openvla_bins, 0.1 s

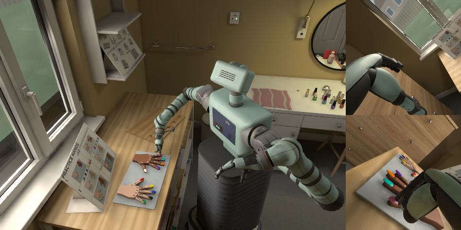R -80 237 1603, 4 95 30, -26 30 -92, 0, tips 17 37 67, 15 39 104, 5 37 63. L 194 212 870, -39 76 51, 92 30 26, 81, tips 13 10 103, 18 -89 104, 3 -90 105. Base. Camera 1930, -3 -82 -58

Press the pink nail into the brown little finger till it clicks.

128 129 129 128 128 128 0 128 128 128 128 128 128 128 128 128 128 128 128 128 128 128 255 128 128 128 128 128 128 128 128 128 128 128 128
